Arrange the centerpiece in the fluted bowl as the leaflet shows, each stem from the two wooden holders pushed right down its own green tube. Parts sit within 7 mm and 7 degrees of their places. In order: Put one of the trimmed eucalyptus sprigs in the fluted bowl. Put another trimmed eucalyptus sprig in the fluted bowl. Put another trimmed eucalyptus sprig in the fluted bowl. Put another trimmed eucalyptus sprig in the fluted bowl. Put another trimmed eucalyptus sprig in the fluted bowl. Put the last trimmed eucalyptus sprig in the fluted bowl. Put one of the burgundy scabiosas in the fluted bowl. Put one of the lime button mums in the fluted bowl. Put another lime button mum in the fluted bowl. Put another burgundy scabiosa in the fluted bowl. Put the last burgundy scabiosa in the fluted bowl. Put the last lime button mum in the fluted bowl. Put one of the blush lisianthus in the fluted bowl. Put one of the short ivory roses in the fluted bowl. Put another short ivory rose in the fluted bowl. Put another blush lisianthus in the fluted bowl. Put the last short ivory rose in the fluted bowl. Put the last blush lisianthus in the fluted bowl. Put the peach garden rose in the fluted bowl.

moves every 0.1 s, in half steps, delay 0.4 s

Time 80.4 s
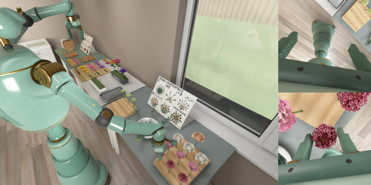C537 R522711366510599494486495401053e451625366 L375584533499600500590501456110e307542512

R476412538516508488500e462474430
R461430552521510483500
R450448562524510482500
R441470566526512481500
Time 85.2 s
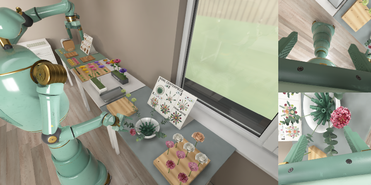C537 R472703422559573535467561428079e379652363 L375584533499600500590501456110e307542512

R507478603476472514500
R509484602474474515500
R511490601475476512500
R511496603475476512503
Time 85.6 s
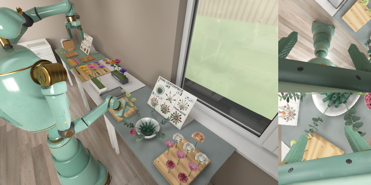C537 R472695443545583532476546415082e392658376 L375584533499600501590501456110e307542512

R512504600474476510500e566466610
R515512601474478510500e566454606
R516528594476480509500
R514540586477480509500
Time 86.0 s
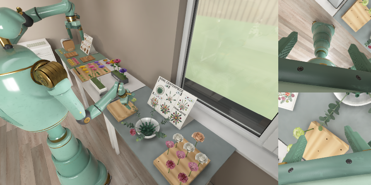C537 R474692462532592524488529405082e407659399 L375584533499600501590501456110e307542512

R509552565480482505500
R505560538484488503500
R501560517492494502500
R500550504
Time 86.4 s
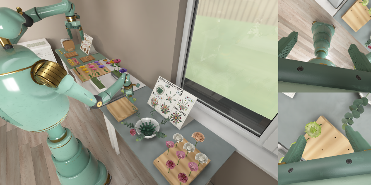C537 R478696484522597509502509400085e421649422 L375584533499600501590501456110e307542512

R499532498
hold
hold
hold
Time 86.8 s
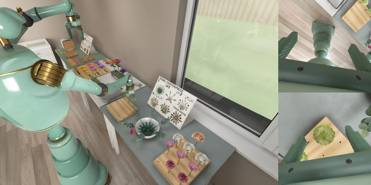C537 R479709494518598498512496401085e430636437 L375584533499600501590501456110e307542512

hold
hold
R500500500500500500460
R500500500500500500460
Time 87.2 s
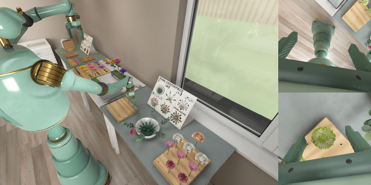C537 R479712493518598499512497401085e430635438 L375584533499600500590501456110e307542512

R500498500500500500460
R499498498500500500460
R499498498500500500490
R499500498500500500490
R500484500500500500490
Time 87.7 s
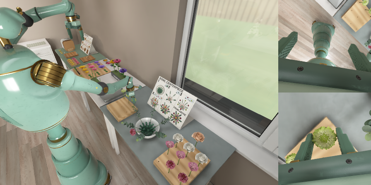C537 R479712493518598499512497401047e430635438 L375584533499600500590501456110e307542512

R500454500
R496432500496494497500
R489430496492484493500
R480438494487474491500
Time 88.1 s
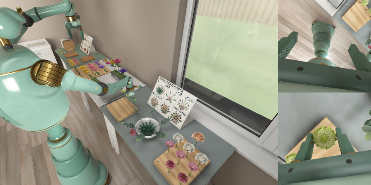C537 R479712493518598499512497401047e430635438 L375584533499600500590501456110e307542512

R465454492483470488500
R458468487482468486500
R457478479482468486500e472530474
R459484471482466486500
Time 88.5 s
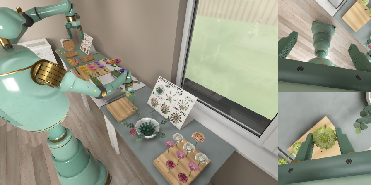C537 R478698493522598498519493402047e427639435 L375584533499600500590501456110e307542512

R464490466483468488500
R469496462481468489500
R473500457481468487500
R478502455480468485500
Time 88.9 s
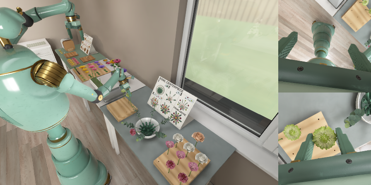C537 R469692490532594492540479411047e421645431 L375584533499600500590501456110e307542512

R483502455481470487500
R487506453481470487500
R490508452479470488500
R495512452479470488500e517506443
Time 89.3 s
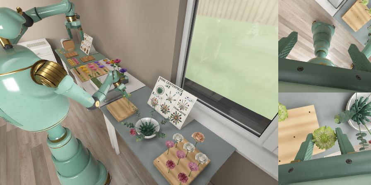C537 R463691482543590489557464426047e416651422 L375584533499600500590501456110e307542512

R499514452479470488500
R502518453479470488500
R504520454479472488500
R510524455479472488500
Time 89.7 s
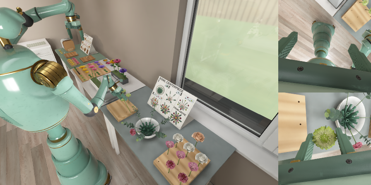C537 R460692472554583487568448448047e415655411 L375584533499600500590501456110e307542512

R514530456479472488500
R520536459479472488500
R523544465480474490500
R525548473486482493500
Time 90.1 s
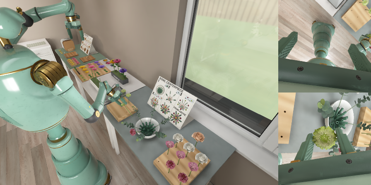C537 R461695463563577488571437469047e420655398 L375584533499600500590501456110e307542512

R522548481494492496500e526486494
R515534489
R507514497
hold
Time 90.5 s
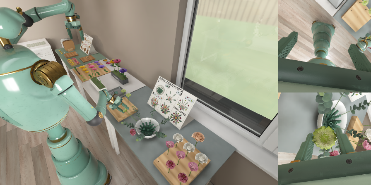C537 R465704454573568490568427497047e428652390 L375584533499600500590501456110e307542512

hold
hold
hold
R505506496
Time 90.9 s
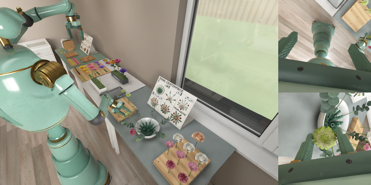C537 R468711452573567491568426500047e431650389 L375584533499600500590501456110e307542512

R510514493
R522522490
R529528486
R531530485
R529528486
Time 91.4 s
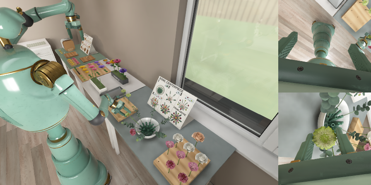C537 R469711452573567491568426500047e431650389 L375584533499600500590501456110e307542512

R516516492
hold
R500500500
hold
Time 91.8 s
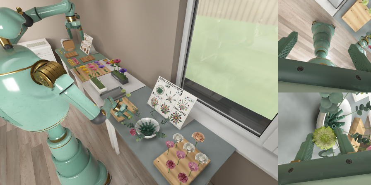C537 R475718449573567491567426500047e433648390 L375584533499600500590501456110e307542512

R500500500500498500527
hold
R499500498500500500500
hold
R496496502
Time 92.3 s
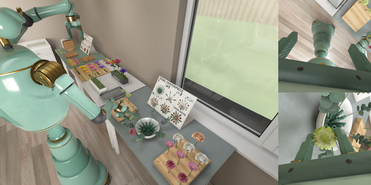C537 R476719448573567491568426500047e434648390 L375584533499600500590501456110e307542512

R479482512502500504500
R461468525503502507500
R456462547509506514500
R463462571513510523500
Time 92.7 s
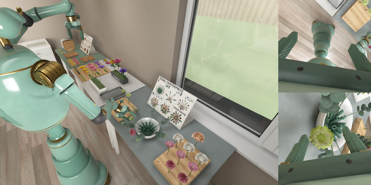C537 R476719448573567491568426500074e434648390 L375584533499600500590501456110e307542512

R473464584517510527500e495502551
R480470587518510529506e501498557
R486474587519510531500
R489478585519510531507
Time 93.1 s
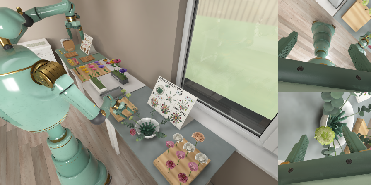C537 R470714454569572492572431496074e432649391 L375584533499600500590501456110e307542512

R491480584519510531500
R493484583521508530500
R495486587521508530500
R497490588521508530500
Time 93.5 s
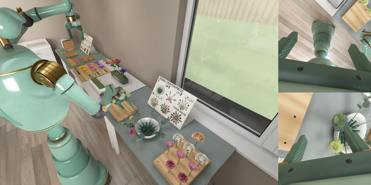C537 R465707472552585497584448482080e431649403 L375584533499600500590501456110e307542512

R499494591521508530500
R503502590518508529500
R505512575516506524500
R504522556513506518500
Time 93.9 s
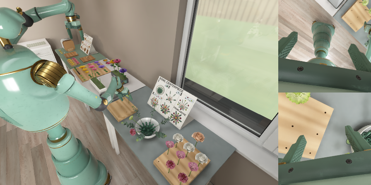C537 R464704491532595507591472470085e431646416 L375584533499600501590501456110e307542512

R504534527509504509500
R502540508
R501528497
hold
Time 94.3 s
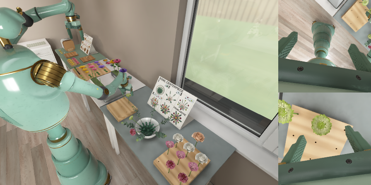C537 R465705509512598518593496463085e432638433 L375584533499600501590501456110e307542512

hold
hold
hold
R500500500500500500460
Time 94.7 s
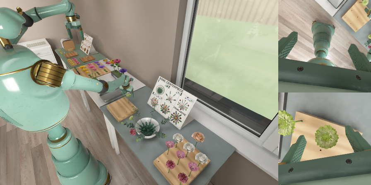C537 R465712513508597522592501461085e430633440 L375584533499600500590501456110e307542512

R500500500500500500460
R500498500500500500460
R499498498500500500460
R499494498500500500490
R500470500500500500490
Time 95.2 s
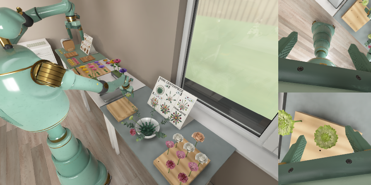C537 R465712513508597522592501461085e430633440 L375584533499600500590501456110e307542512

R502440499500500500490
R507418492505506502500
R517406485509514505500
R533414467512520507500e531514443
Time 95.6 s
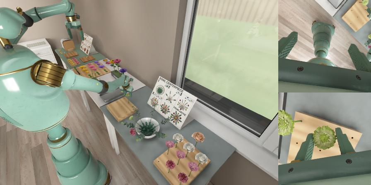C537 R465712513508597522592501461046e431633440 L375584533499600500590501456110e307542512

R546426447516522510500
R554444428517524512500
R558460417516526510500
R555476412516528510500
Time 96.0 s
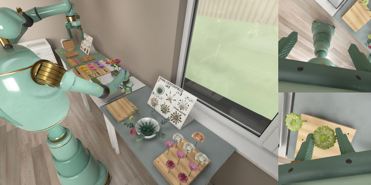C537 R467696512509596525590503457046e434637432 L375584533499600500590501456110e307542512

R551486407517528512500
R551494403519528513500
R548502402518528514500
R546508401518530514500e486510416
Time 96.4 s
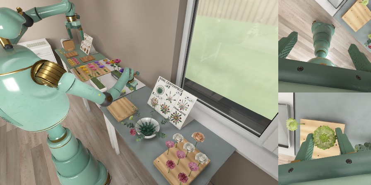C537 R478683498508593535580515442046e440641415 L375584533499600500590501456110e307542512

R541512401518530514500e478510422
R538516402516530515500e476508427
R537520400516530515500e475506434
R534524400516528515500e472506442
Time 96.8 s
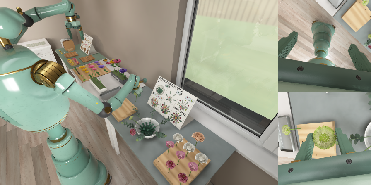C537 R488682477508588546565531430046e442643395 L375584533499600500590501456110e307542512

R531526399516528515500e470504450
R530528401514528515500e473504457
R528532400514528515500e477502465
R526534401514528515500e479500470
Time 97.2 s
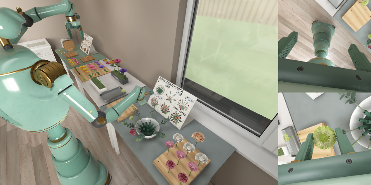C537 R497685456510583555544546423046e437645379 L375584533499600500590501456110e307542512

R524534402511526515500e484498476
R522538401511524515500
R520538402511524515500
R519540405511522515500
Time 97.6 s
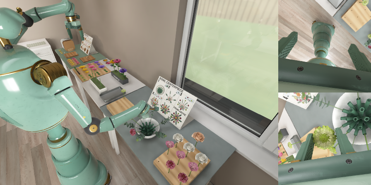C537 R503691434513577562521559422046e431645369 L375584533499600500590501456110e307542512

R516540408510520515500
R510538420508518512500
R510534438504514509500
R505534464503508505500
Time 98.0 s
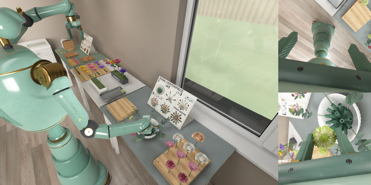C537 R508699413516573567500568427046e429645365 L375584533499600500590501456110e307542512

R501528488
R498518501
R499504503498500501500
hold
